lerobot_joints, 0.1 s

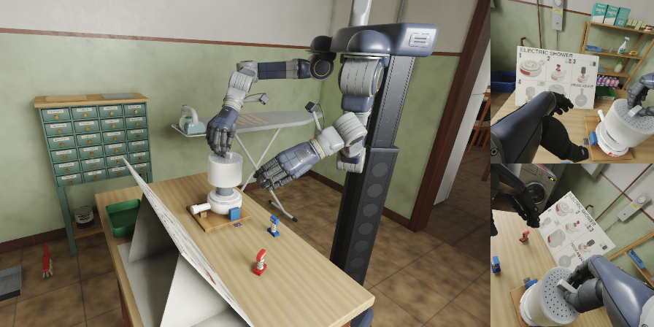R joints 1 83 -92 80 69 -49 23, 463 178 223, 3 5 -100, 47 88 5, 9, tips 15 34 124, 21 58 126, 3 57 126, -12 50 122, -27 53 109. L joints 54 -17 9 136 48 -85 9, 334 312 216, 48 -50 -72, -72 -69 0, 80, tips 15 1 125, 21 -94 125, 4 -94 125, -12 -95 122, -28 -96 106. Torso joints 673. Base. Camera 450 1039 536, -6 -92 -38, -100 4 5
{"right_j1.pos": 1.4, "right_j2.pos": 83.1, "right_j3.pos": -91.9, "right_j4.pos": 80.2, "right_j5.pos": 68.6, "right_j6.pos": -49.1, "right_j7.pos": 23.1, "right_grip.pos": 9, "right_thumb_x.pos": 15.1, "right_thumb_y.pos": 33.6, "right_thumb_z.pos": 124.4, "right_index_x.pos": 20.7, "right_index_y.pos": 57.7, "right_index_z.pos": 126.2, "right_middle_x.pos": 3.5, "right_middle_y.pos": 57.0, "right_middle_z.pos": 125.5, "right_ring_x.pos": -12.0, "right_ring_y.pos": 50.2, "right_ring_z.pos": 121.7, "right_little_x.pos": -27.5, "right_little_y.pos": 52.5, "right_little_z.pos": 109.5, "left_j1.pos": 53.6, "left_j2.pos": -16.8, "left_j3.pos": 9.4, "left_j4.pos": 135.6, "left_j5.pos": 48.4, "left_j6.pos": -85.2, "left_j7.pos": 8.8, "left_grip.pos": 83, "left_thumb_x.pos": 14.9, "left_thumb_y.pos": 0.6, "left_thumb_z.pos": 124.6, "left_index_x.pos": 21.0, "left_index_y.pos": -94.2, "left_index_z.pos": 125.3, "left_middle_x.pos": 4.1, "left_middle_y.pos": -94.4, "left_middle_z.pos": 125.4, "left_ring_x.pos": -12.5, "left_ring_y.pos": -94.9, "left_ring_z.pos": 121.6, "left_little_x.pos": -27.9, "left_little_y.pos": -96.3, "left_little_z.pos": 106.5, "t1.pos": 673.2, "forward.pos": 0.0, "left.pos": 0.0, "turn_left.pos": 0.0}

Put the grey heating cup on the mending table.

{"right_j1.pos": 1.3, "right_j2.pos": 86.0, "right_j3.pos": -89.6, "right_j4.pos": 80.6, "right_j5.pos": 71.6, "right_j6.pos": -51.9, "right_j7.pos": 22.6, "right_grip.pos": 0, "right_thumb_x.pos": 15.7, "right_thumb_y.pos": 50.5, "right_thumb_z.pos": 118.5, "right_index_x.pos": 20.1, "right_index_y.pos": 45.9, "right_index_z.pos": 122.0, "right_middle_x.pos": 3.9, "right_middle_y.pos": 51.6, "right_middle_z.pos": 123.1, "right_ring_x.pos": -12.1, "right_ring_y.pos": 50.1, "right_ring_z.pos": 121.7, "right_little_x.pos": -28.0, "right_little_y.pos": 53.2, "right_little_z.pos": 109.4, "left_j1.pos": 54.0, "left_j2.pos": -16.6, "left_j3.pos": 9.1, "left_j4.pos": 135.7, "left_j5.pos": 48.3, "left_j6.pos": -85.5, "left_j7.pos": 8.9, "left_grip.pos": 83, "left_thumb_x.pos": 15.1, "left_thumb_y.pos": 0.9, "left_thumb_z.pos": 124.7, "left_index_x.pos": 21.0, "left_index_y.pos": -94.3, "left_index_z.pos": 125.3, "left_middle_x.pos": 4.1, "left_middle_y.pos": -94.6, "left_middle_z.pos": 125.4, "left_ring_x.pos": -12.5, "left_ring_y.pos": -95.3, "left_ring_z.pos": 121.6, "left_little_x.pos": -28.0, "left_little_y.pos": -96.4, "left_little_z.pos": 106.3, "t1.pos": 672.5, "forward.pos": 0.0, "left.pos": -0.1, "turn_left.pos": 0.0}
